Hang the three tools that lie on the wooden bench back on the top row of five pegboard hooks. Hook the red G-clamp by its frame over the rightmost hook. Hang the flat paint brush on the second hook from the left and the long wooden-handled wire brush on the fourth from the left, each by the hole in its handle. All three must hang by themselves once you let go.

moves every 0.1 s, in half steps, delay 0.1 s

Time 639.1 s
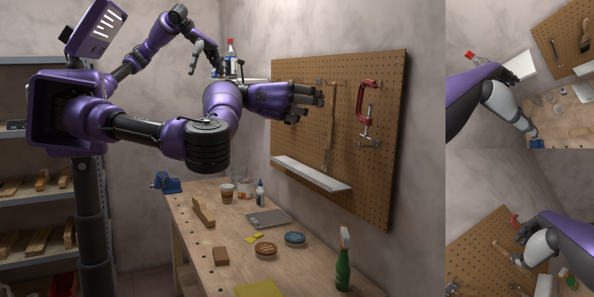C514 R580528551588526539543491410044t526547717i541617719m511616719r483571615l462569605e483543439 L479500722499600500416499446168t526518716i537318718m507317719r478316713l451319680e364478776

R445490481497488510500
R463494489497492508500
R478496494498494504500
R490496497
R494498497500500500500
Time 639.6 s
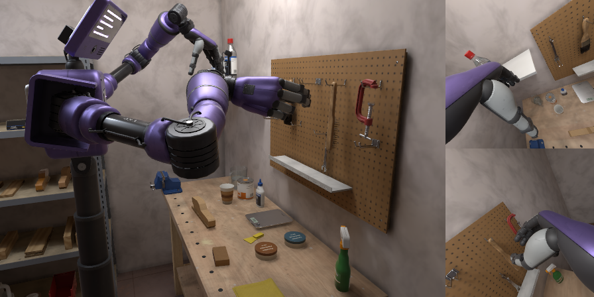C514 R569527548582533546551493414044t526547717i541617719m511617719r483571615l462569605e478541431 L479500722500600500416500446168t526518716i537318718m507317719r478316713l451319680e364478776

hold
hold
hold
hold
R500498500
Re509500513
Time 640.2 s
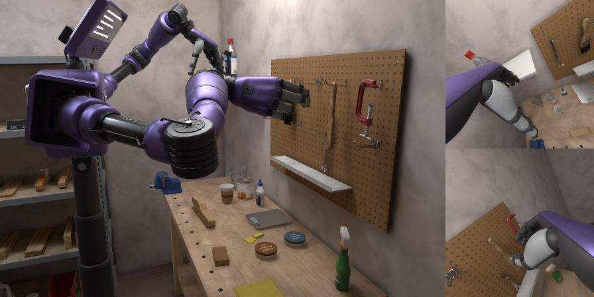C514 R569527547582533546551493414044t526547717i541617719m511617719r483571615l462569605e478541431 L479500722500600500416500445168t526518716i537318718m507317719r478316713l451319680e364478776

hold
R496496498
hold
hold
hold
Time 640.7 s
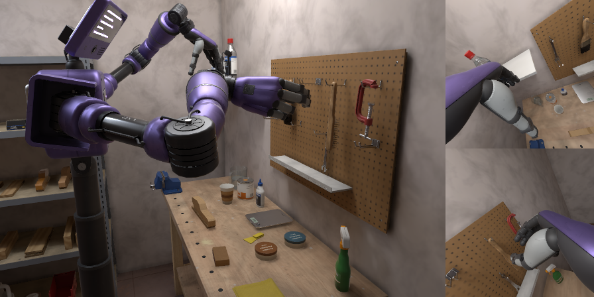C514 R569527547582533546551493414044t526547717i541617719m511617719r483571615l462569605e478540431 L479500722500600500416500445168t526518716i537318718m507317719r478316713l451319680e364478776

hold
hold
hold
hold
hold
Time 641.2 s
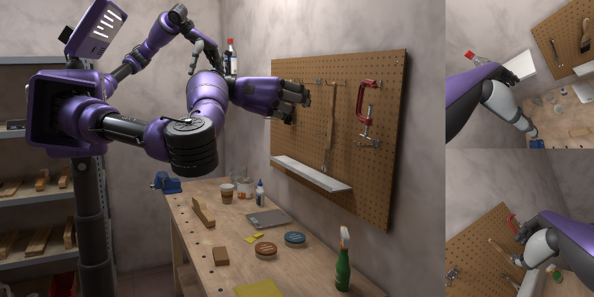C514 R569527547582533546551493414044t526547717i541617719m511617719r483571615l462569605e478540431 L479500722500600500416500445168t526518716i537318718m507317719r478316713l451319680e364478776

done
